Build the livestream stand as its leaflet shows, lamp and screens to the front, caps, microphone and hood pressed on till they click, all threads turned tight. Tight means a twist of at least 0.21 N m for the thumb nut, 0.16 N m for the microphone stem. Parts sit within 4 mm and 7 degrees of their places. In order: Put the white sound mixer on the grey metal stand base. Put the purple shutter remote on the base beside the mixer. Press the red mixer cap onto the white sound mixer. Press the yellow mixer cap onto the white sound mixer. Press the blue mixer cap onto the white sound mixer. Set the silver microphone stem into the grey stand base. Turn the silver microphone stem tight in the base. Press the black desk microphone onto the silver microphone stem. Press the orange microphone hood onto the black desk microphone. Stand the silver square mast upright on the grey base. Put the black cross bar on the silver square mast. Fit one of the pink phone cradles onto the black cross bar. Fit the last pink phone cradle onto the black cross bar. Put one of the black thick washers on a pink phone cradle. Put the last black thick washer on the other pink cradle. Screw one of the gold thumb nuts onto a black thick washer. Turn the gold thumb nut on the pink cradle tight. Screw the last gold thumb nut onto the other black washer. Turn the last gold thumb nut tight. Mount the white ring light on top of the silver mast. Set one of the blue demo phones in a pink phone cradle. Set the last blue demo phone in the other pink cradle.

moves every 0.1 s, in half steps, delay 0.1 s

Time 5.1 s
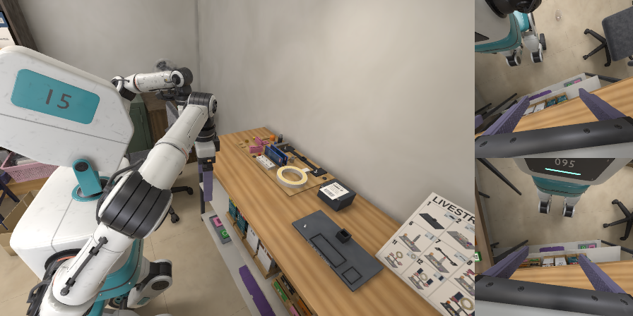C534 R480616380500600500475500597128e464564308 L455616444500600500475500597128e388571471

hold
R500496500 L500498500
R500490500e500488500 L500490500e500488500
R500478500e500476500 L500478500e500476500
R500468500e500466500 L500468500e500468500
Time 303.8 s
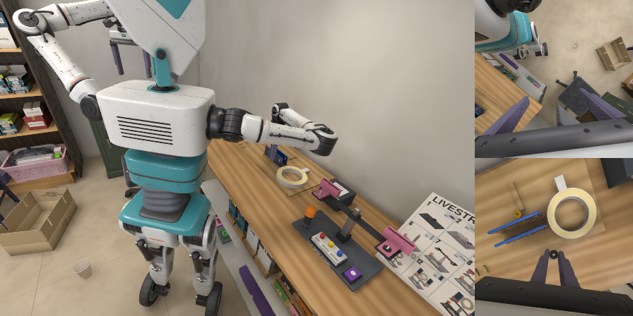C534 R558653478500600501497501400023e579585405 L389565504500600500402500521128e335519456

R540468411
R541468409
R543468410e461416414
R542466411e453430421
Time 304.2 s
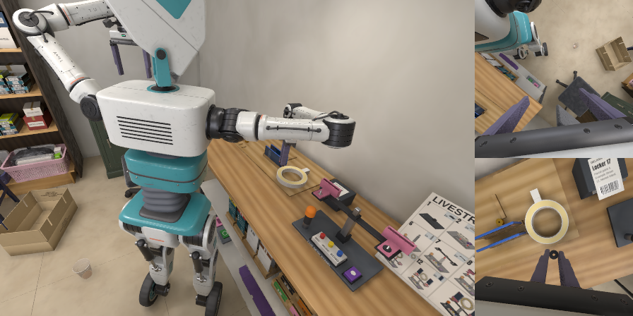C534 R567646457500600501497501400023e575563384 L389565504500600500402500521128e335519456

R541468409e447440425
R541468409
R542468411
R542468411
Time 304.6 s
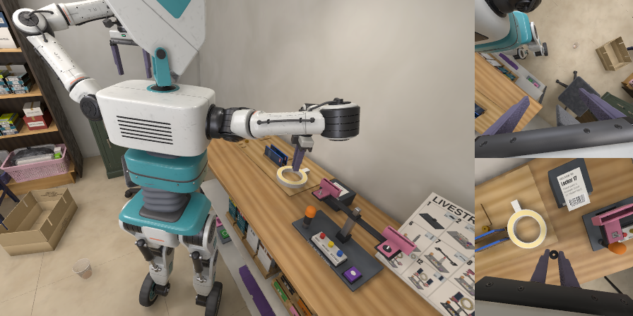C534 R576639437500600501497501400023e563549366 L389565504500600500402500521128e335519456

R543468410
R543466410498502499500e446488453
R540470411e452496460
R537484418e461500468
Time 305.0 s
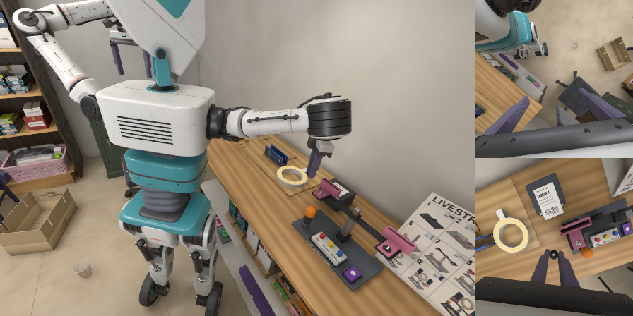C534 R585631417500600501496501400023e550543353 L389565504500600500402500521128e335519456

R532500431e474502480
R520518458e491504492
R506528485e504504502
R501520498e506504502
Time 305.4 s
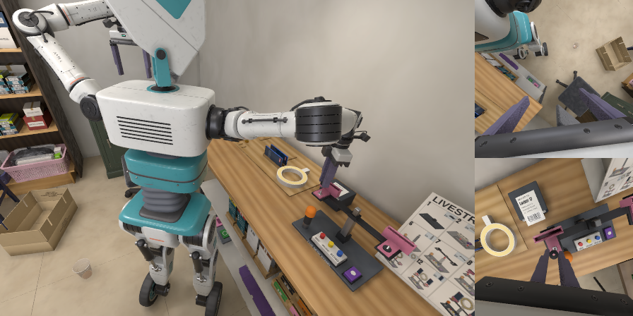C534 R592631402500600501496501400023e543544348 L389565504500600500402500521128e335519456

R499506502498500499500e504504502
R499500502
hold
hold
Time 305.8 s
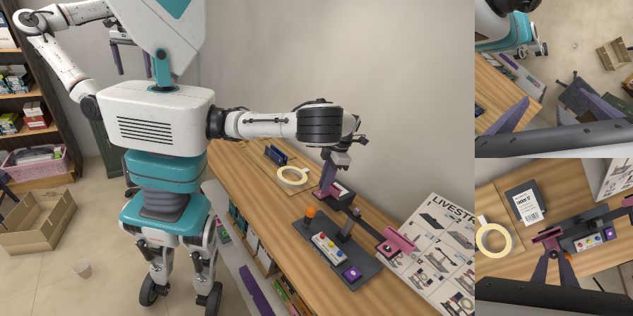C534 R592634402500600500496500400023e544545348 L389565504500600500402500521128e335520456

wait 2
R500502500
R500506500
R498510499
R497512501
R499512502
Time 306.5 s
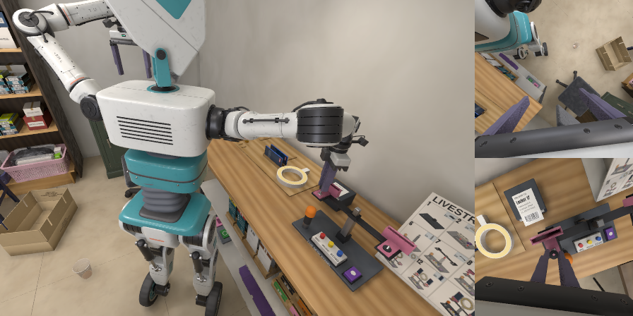C534 R592635402500600500496500400023e544545348 L389565504500600500402500521128e335519456

R500510500
R501510498
R500512500
R500512500
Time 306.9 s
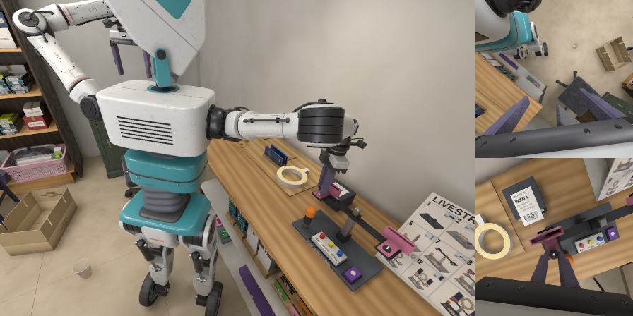C534 R591637402500600500496500400023e545545349 L389565504500600500402500521128e335519456

R500510500
R500508500
R500508500
R500508500
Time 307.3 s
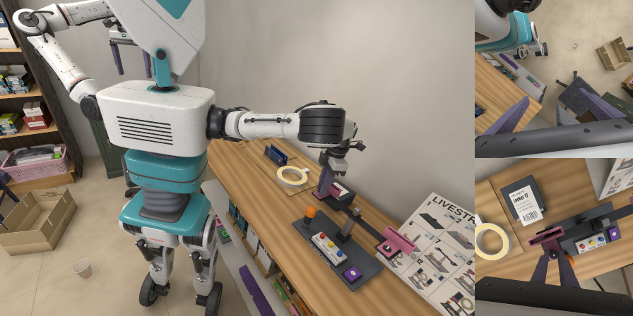C534 R591640402500600500496500400023e546546349 L389565504500600500402500521128e335519456

R500508500
R500508500
R500510500
R500508500
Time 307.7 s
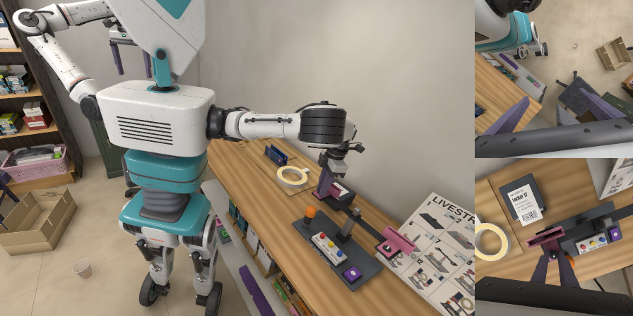C534 R591641402500600500496500400023e546546349 L389565504500600500402500521128e335519456

hold
hold
R500500500502500501510
hold
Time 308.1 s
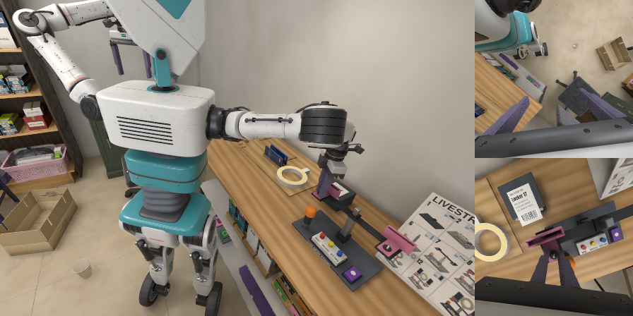C534 R591643402500600500496500400023e547546349 L389565504500600500402500521128e335519456

R500500500500500500500
hold
hold
hold
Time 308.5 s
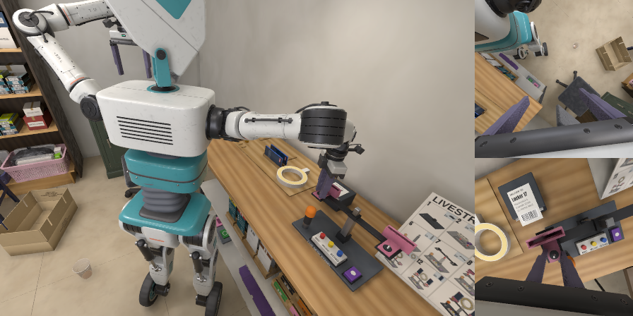C534 R591643402500600500496500400033e547546349 L389565504500600500402500521128e335519456

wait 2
R500482500
R500462504
R497450527500498500500
R494454554500496500503e521498518
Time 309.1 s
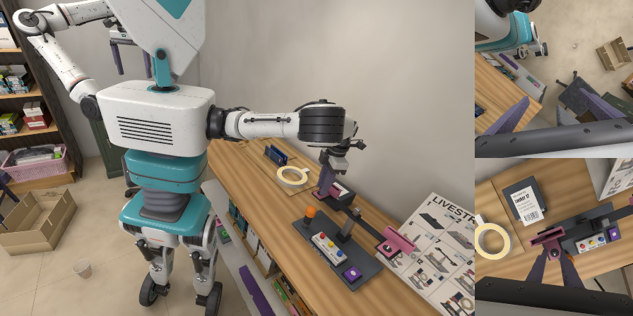C534 R591637403500600500496500400033e546545349 L389565504500600500402500521128e335519456

R492480579499496502500e544506534
R492508595500496500500e559514549
R490522600500494500500e564520558
R490522600502494501500e563528562
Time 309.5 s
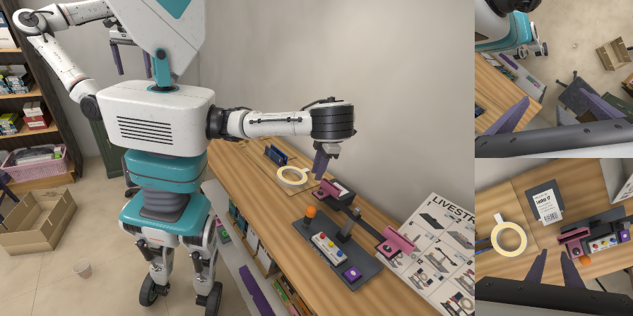C534 R590634422500600500500500400036e554546356 L389565504500600500402500521128e335519456

R490522600502494501500e561536565
R492522601501494498500e558546568
R492520601501494498500
R490520600502494501503
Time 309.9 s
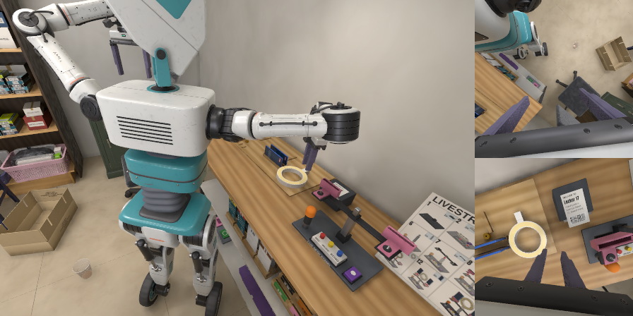C534 R588639444500600500505500400036e568554371 L389565504500600500402500521128e335519456

R490520600502494501500
R490522600501494498500
R491522603501494498500
R491522603
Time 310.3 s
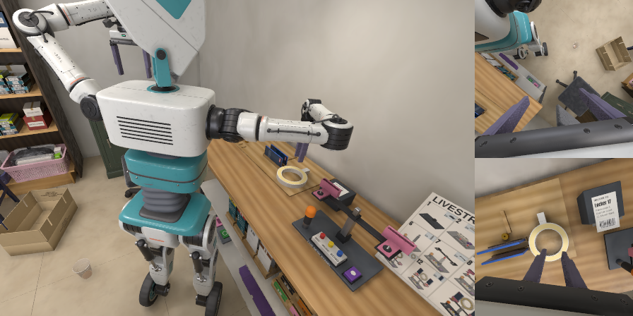C534 R585644467500600500509500400039e578570390 L389565504500600500402500521128e335519456

R490520600502494501500
R490520600503492499500e492560601
R489520602501494498500e483546601
R489522602501494498503
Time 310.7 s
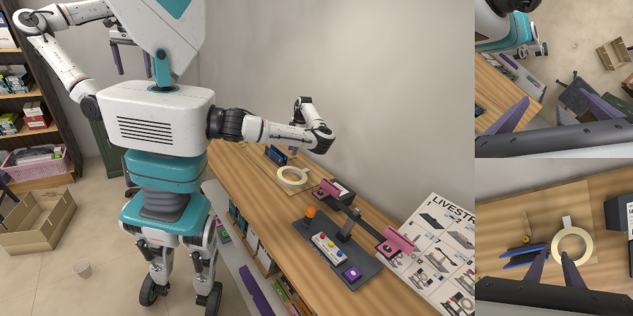C534 R583648489499600500513500401039e578587412 L389565504500600500402500521128e335519456

R491528598501494498500
R493538593503494499500
R495554572
R498568545
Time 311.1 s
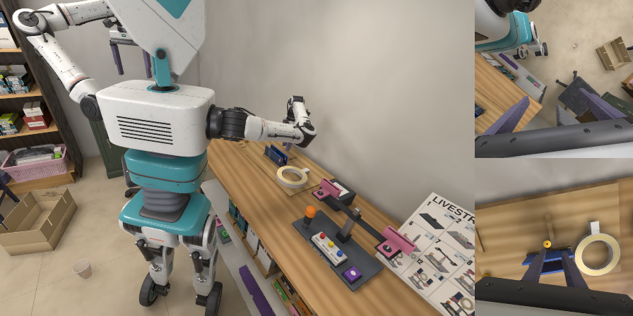C534 R581656510498600500517500402042e571595435 L389565504500600500402500521128e335519456

R500560522502498496500
R501544507
R502522501
hold
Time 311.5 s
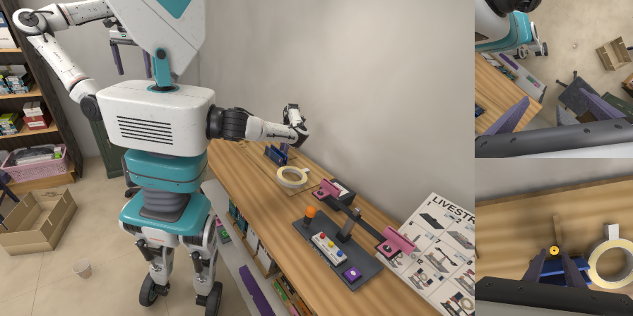C534 R581667515500600500518500402042e567599441 L389565504500600500402500521128e335519456

hold
hold
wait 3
R499502502
R499508502
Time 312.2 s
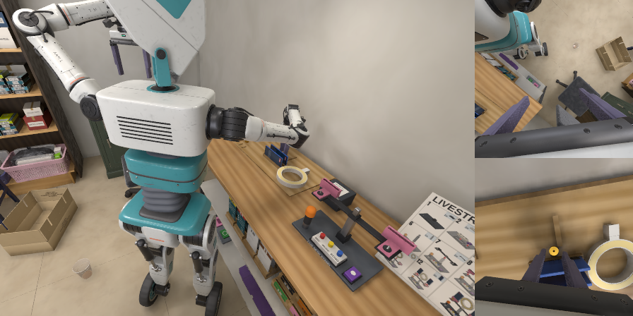C534 R581667514500600500518500402042e567599440 L389565504500600500402500521128e335519456

R499510502
R500512500
R499512502
R497510501
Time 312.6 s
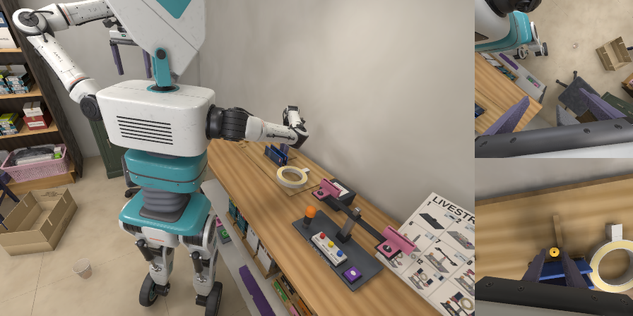C534 R581670515500600500518500402042e566600441 L389565504500600500402500521128e335519456

R497510501
R499510502
R500512500
R500512500
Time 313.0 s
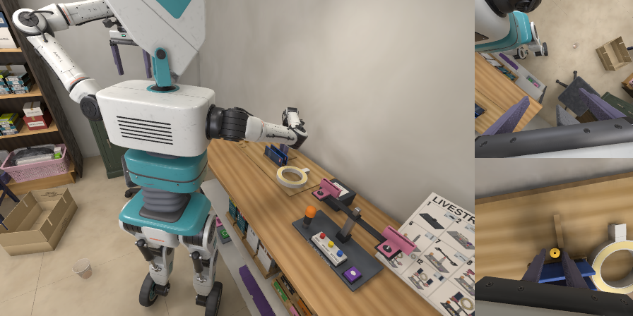C534 R580672515500600500518500402042e566601441 L389565504500600500402500521128e335519456

R500512500
R500512500
R500512500
R500510500
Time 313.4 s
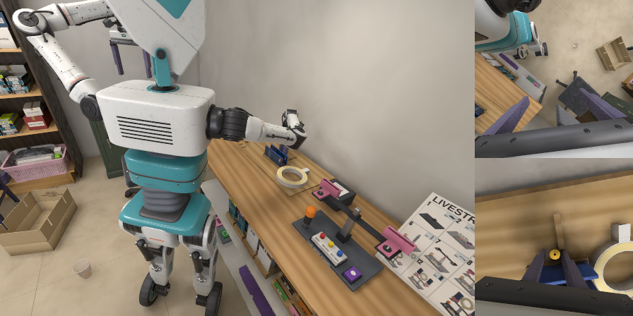C534 R580675515500600500518500402042e565601441 L389565504500600500402500521128e335519456

R500510500
R500510500
R500508500
hold
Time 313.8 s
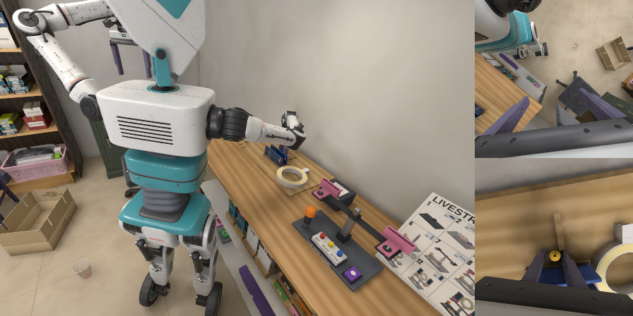C534 R580677515500600500518500402042e565602442 L389565504500600500402500521128e335519456

hold
R500500500500500500476
hold
hold
hold
